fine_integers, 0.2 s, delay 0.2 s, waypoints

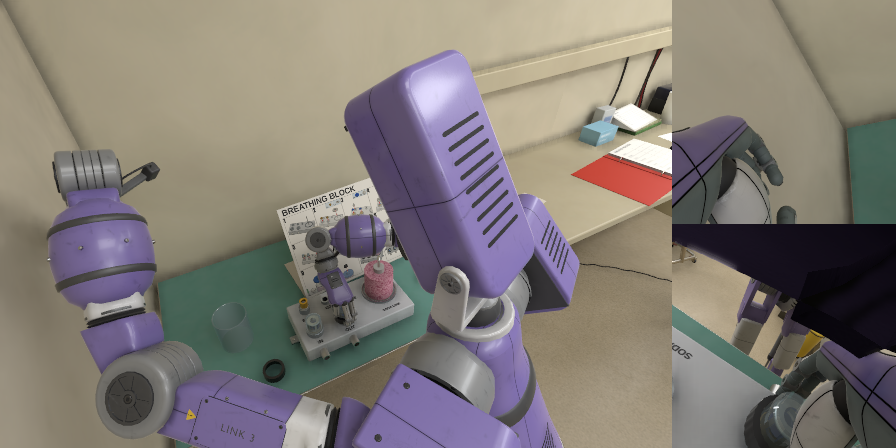R 367 -181 82, 1 0 -100, -85 52 -1, 54, tips 15 11 125, 24 81 125, 6 81 126, -10 40 66. L 598 176 485, 0 0 -100, -100 1 0, 12, tips 17 -28 106, 17 -66 108, 6 -43 74, -10 -41 66. Base. Camera -41 357 910, 48 -63 -61, -82 -56 -7
36676,-18133,8163,-15331,27312,-127,5445,1511,1145,12470,2398,8104,12535,629,8075,12562,-977,4037,6575,59835,17572,48482,22132,-22286,87,1228,1737,-2755,10609,1722,-6645,10824,637,-4320,7415,-1004,-4053,6564,0,0,0

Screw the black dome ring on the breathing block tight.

36682,-18132,8072,-5615,30855,-187,3723,1601,2376,12271,2286,7292,12438,637,7253,12392,-976,4042,6090,59825,17541,48493,22179,-22279,57,1231,1753,-2608,10698,1768,-6584,10815,635,-4360,7338,-1002,-4041,6510,-10,36,-1
